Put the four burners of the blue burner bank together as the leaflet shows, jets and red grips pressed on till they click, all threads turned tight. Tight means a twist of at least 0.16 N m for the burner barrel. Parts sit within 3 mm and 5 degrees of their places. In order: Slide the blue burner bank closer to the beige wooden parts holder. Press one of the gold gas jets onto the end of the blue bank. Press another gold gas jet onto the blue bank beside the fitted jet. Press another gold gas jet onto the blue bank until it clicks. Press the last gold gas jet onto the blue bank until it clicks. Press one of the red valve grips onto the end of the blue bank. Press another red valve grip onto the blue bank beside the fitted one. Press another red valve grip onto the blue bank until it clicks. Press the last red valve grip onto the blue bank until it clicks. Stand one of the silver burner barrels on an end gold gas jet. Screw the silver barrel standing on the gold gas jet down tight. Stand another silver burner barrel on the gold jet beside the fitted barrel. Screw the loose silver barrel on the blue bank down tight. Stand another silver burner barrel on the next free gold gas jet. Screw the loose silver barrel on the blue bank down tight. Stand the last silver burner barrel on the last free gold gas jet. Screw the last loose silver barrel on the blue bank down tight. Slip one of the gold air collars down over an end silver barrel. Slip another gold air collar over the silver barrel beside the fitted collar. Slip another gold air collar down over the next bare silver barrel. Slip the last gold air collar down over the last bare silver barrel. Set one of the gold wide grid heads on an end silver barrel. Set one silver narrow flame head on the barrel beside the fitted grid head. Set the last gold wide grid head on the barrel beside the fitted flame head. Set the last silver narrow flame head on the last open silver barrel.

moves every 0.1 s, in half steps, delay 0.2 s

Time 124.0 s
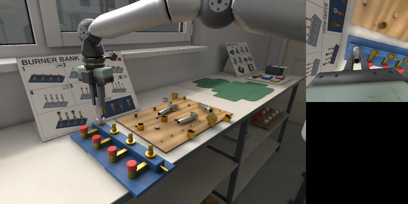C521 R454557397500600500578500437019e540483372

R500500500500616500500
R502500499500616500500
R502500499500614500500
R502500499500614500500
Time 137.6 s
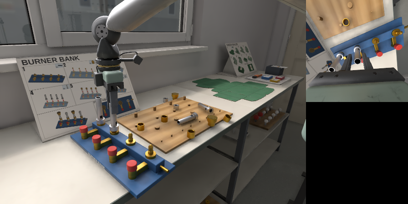C521 R469556383500600500564500424032e550458375

R500500500500384500500
R500500500500386500500
R500500500500384500500
R500500500500384500500
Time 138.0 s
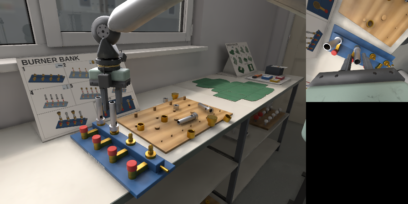C521 R469556383500600500600500502032e552461381

R500500500500386500500e508516531
R499500498500384500500
R500502500500384500500
R500500500498394501500
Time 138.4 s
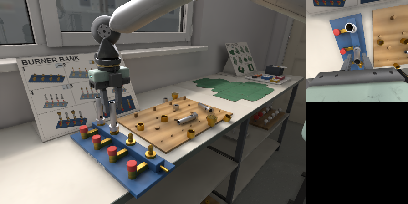C521 R469556383500600500561500579032e553464387

R500500500500434500500
R500500500500478500500
hold
hold
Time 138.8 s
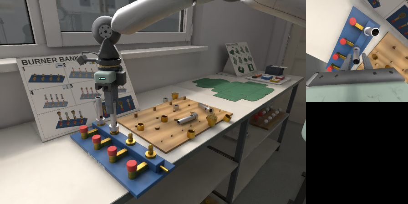C521 R469556383500600500514500599032e554466390

R500500500500500500468
R500500500
hold
hold
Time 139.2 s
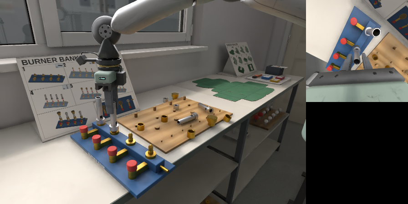C521 R469556382500600500513500599019e554466390

R501500502500508500500
R501500502500548500500
R501500502500590500500
R503500501500610500500
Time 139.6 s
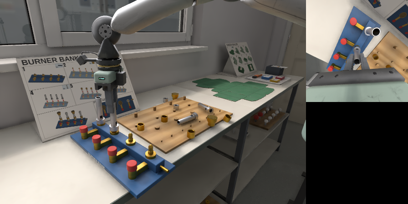C521 R469556382500600500529500596019e554465389

R503500501500612500500
R501500502500612500500e495490480
R501500502500612500500
R500500500500612500500
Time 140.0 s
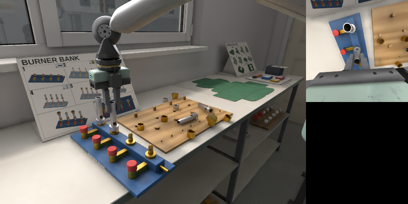C521 R469556383500600500591500541019e553462384

R500500500500612500500
R500500500500612500500
R500500500500610500500
R500500500500610500500
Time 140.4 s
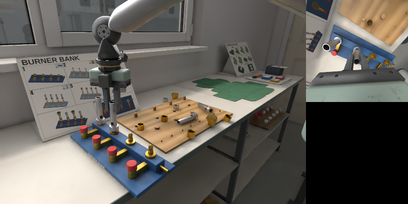C521 R470556383500600500590500457019e551459378

R500500500500612500500
R498500501500612500500
R498500501500612500500
R498500501500612500500e494498478
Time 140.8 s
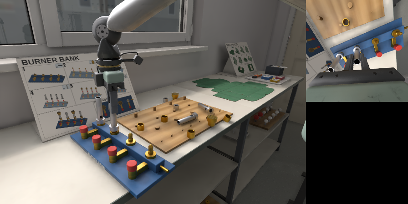C521 R470556382500600500527500404019e550457371

R499500503500612500500
R499500503500610500500
R499500503500612500500
R499500503500612500500
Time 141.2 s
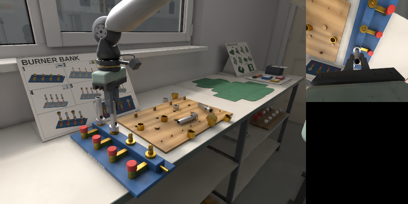C521 R470557382500600500445500417019e548457365

R499500503500610500500
R499500503500612500500
R500500504500612500500
R500500504500612500500
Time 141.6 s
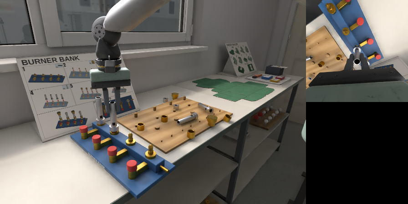C521 R470557382500600500401500488019e547457359

R500500504500612500500
R502500504500612500500
R502500504500612500500
R502500504502612499500
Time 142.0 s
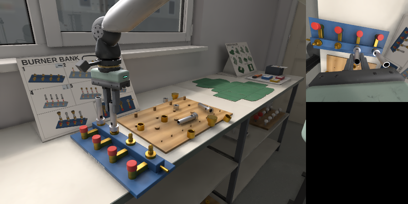C521 R469557382500600499426500567019e545458352

R502500504502610499500
R502500504500610500500e494508478
R502500504499604498500
R501500502499564498500
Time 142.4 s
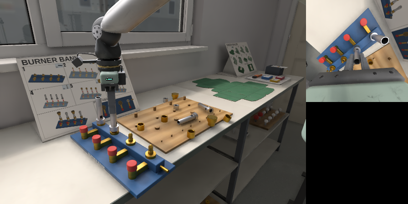C521 R469557382499600500502500600019e543460346

R503500501500522500500
hold
hold
R503500501499450498510
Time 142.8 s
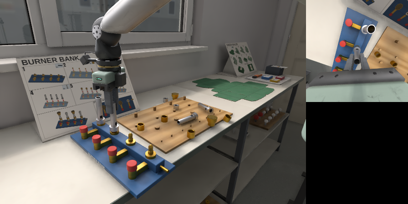C521 R469557382499600500531500595019e543461344

R503500501499400498500
R501500502500384500500
R500500500500382500500
R499500498500382500500
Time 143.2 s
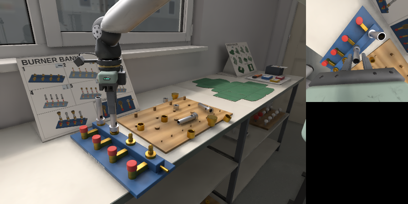C521 R470557383500600500472500596029e544460348

R500500500500384500500
R500502500500384500500
R500500500500384500500
R500500500500384500500
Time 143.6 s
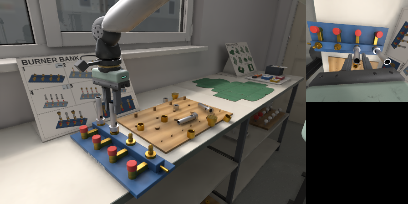C521 R469557383500600500407500538029e545458354

R500500500500384500500e509496538
R500500500500384500500
R500498500500384500500
R500500500499384498500
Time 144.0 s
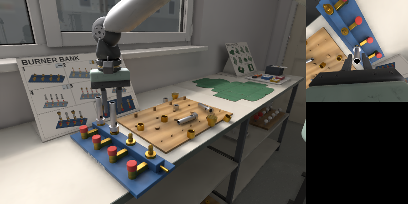C521 R469557383500600500413500451029e547457362

R500502500499384498500
R500502500500384500500
R502500499500384500500
R500500500500384500500
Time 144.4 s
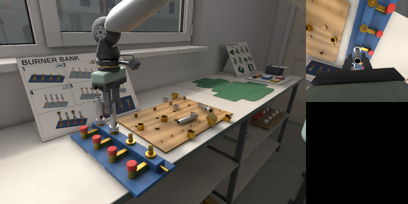C521 R469557383500600500484500401029e549457369

R500500500500384500500
R500500500500384500500
R500500500500384500500
R500500500500384500500e508512536
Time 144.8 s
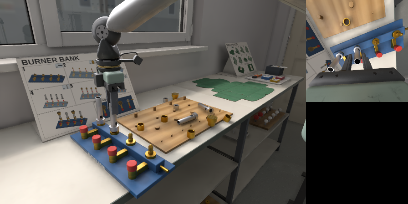C521 R470557383500600500567500426029e550458375

R500500500500384500500
R501500502500384500500
R500500500500392500471
R500500500500434500500
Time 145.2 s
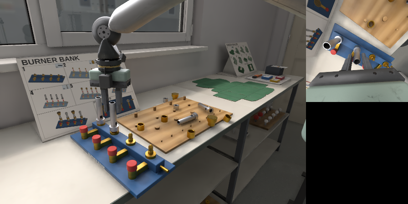C521 R469557383500600500600500506029e552461382

R500500500500478500500
hold
R500500500500510500500
R502500499500552500500
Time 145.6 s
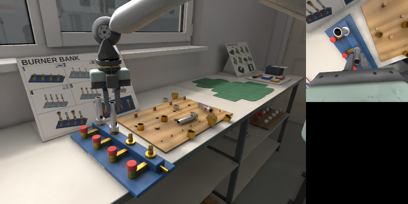C521 R469557383500600500593500536019e553462384

R502500499500594500500
R500500500500612500500
R500500500500616500500
R500500500500616500500
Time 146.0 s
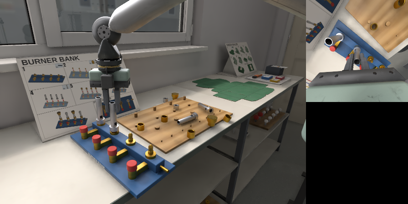C521 R470557383500600500597500476019e551460379

R500500500500616500500
R498500501500616500500
R498500501500618500500e493496477
R498500501500618500500
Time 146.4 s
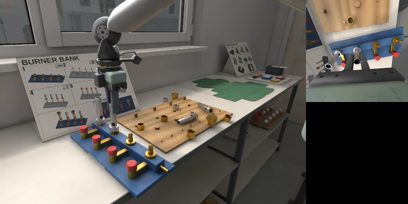C521 R470557383500600500542500409019e550458372

R498500501500616500500
R498500501500616500500
R497500504500616500500
R497500504500616500500
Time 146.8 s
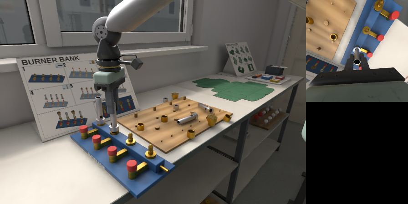C521 R470557382500600500455500411019e548457366

R497500504500616500500
R499500503500616500500
R500500504500616500500
R500500504500616500500
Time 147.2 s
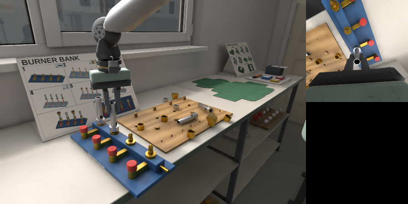C521 R470557382500600500402500479019e547457359

R500500504502618499500
R500500504502616499500
R502500504502616499500e494506478
R502500504500616500500
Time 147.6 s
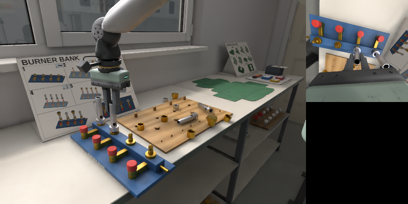C521 R469557382500600500423500563019e545458352

R502500504500608500500
R502500504500566500500
R504500503500522500500
hold
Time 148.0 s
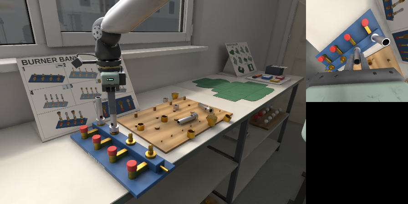C521 R469557382499600500485500599019e544460348

hold
R500500500500500500500
hold
hold
hold
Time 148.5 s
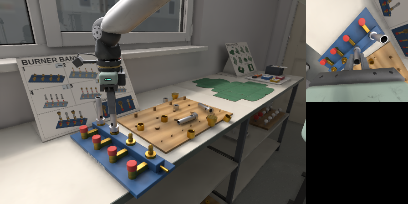C521 R469557382499600500487500599019e544460348

R503500501500448500510
R504500503502398499500
R502500504502384499500
R499500498499384498500
R500500500499384498500
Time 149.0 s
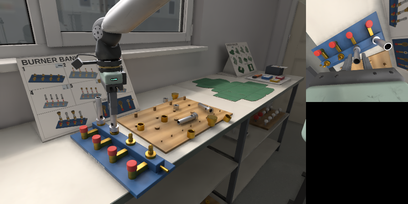C521 R470557383500600500441500581029e545458352

R500500500500384500500
R500500500500384500500
R500500500500384500500
R500500500498384501500
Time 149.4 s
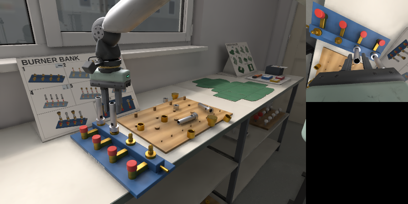C521 R470557383500600500400500505029e546457358

R500500500500384500500
R500500500500384500500
R500500500500384500500
R500500500500384500500e508504536
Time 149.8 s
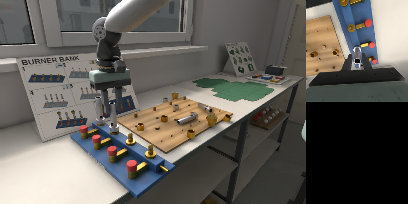C521 R469557383500600500434500425029e548457365

R500500500500384500500
R500500500500384500500
R500500500500384500500
R500500500502384499500
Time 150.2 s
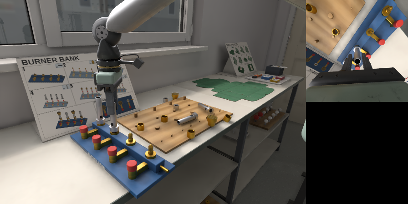C521 R469557383500600500518500402029e550458372

R500500500502384499500
R500500500500384500500
R500502500500384500500
R500500500500384500500
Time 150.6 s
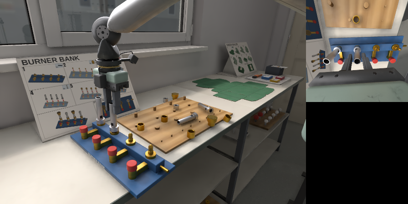C521 R469557383500600500588500452029e551459378

R500500500500392500471e506516532
R501500502500434500500
R500500500500478500500
hold
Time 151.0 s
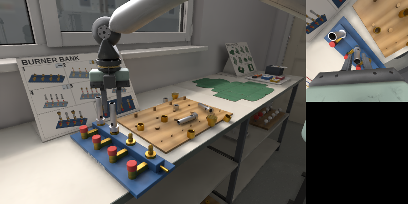C521 R469557383500600500595500532019e553462384

R500500500500508500500
R500500500500550500500
R500500500500594500500
R500500500500612500500
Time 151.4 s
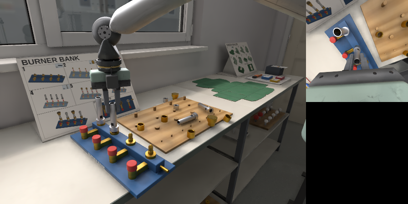C521 R469557383500600500596500528019e552462383

R500500500500614500500
R500500500500614500500
R500500500500616500500
R498500501500616500500
